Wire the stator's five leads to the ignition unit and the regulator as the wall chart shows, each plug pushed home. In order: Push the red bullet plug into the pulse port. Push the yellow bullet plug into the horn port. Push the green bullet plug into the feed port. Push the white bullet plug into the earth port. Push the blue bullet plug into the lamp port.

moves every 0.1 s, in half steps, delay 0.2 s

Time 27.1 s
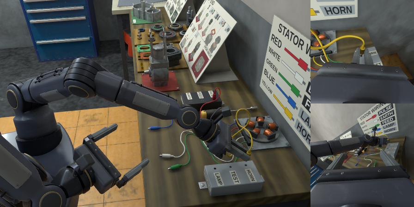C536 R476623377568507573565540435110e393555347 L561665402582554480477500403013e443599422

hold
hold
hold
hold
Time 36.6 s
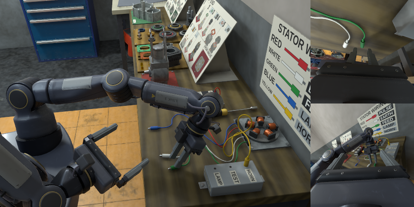C536 R476623378568507573565540435110e393555347 L505679410452586484531500405032e460627450

L497522501
L497514501
hold
hold
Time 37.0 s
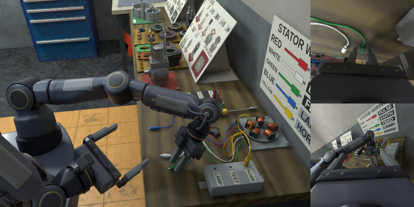C536 R476623378568507573565540435110e393555347 L505684410452586484531500405032e461629451

L497498501500500500468
hold
hold
hold
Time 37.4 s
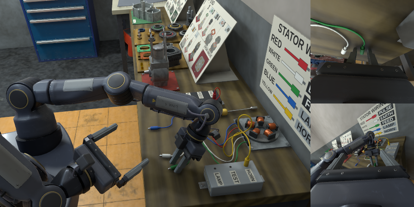C536 R476623378568507573565540435110e393555347 L505684410452586484532500405032e461629451

hold
hold
hold
hold
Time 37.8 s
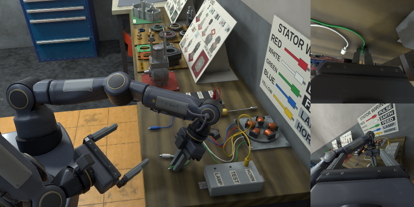C536 R476623378568507573565540435110e393555347 L505684410452586484531500405012e461629450

L498484504502500496500
L499468506502500490500
L503452517505500478500
L507446529509502471500
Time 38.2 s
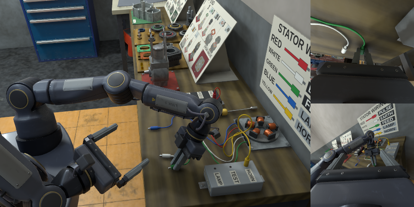C536 R476623377568507573565540435110e393555347 L505681411455588485531500405012e460626453

L514444543510502467500
L518448552509502465500
L525454566510502463500
L526460573511500466500
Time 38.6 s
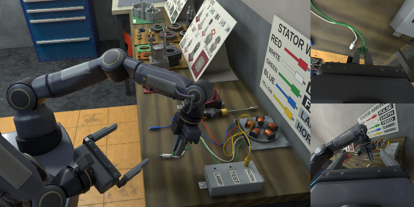C536 R476623378568507573565540435110e393555347 L508670419477597492530499405012e456610468

L531464582511500466500
L532470585510502467500
L534476590510502467500
L535480592510502467500
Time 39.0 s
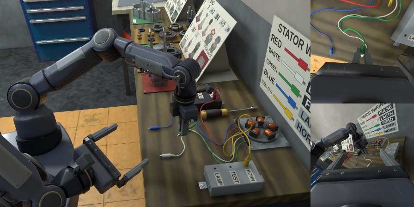C536 R476623378568507573565540435110e393555347 L514663433500600499529499404012e451601478

L536484595509502465500
L535488592509502465500
L535492592510500467500
L536496591510500467500
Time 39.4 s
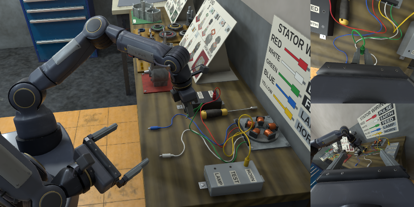C536 R476623378568507573565540435110e393555347 L523660453525597505527498404012e443594490

L535498588511502466500
L532500586511502466500
L529504581509500465500
L528508574510500463500
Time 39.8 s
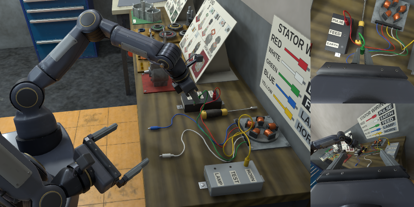C536 R476623378568507573565540435110e393555347 L531659473549587512526499403012e435592500

L524510563512502464500
L520512553512502464500
L513512539511502466500
L508514526509502469500
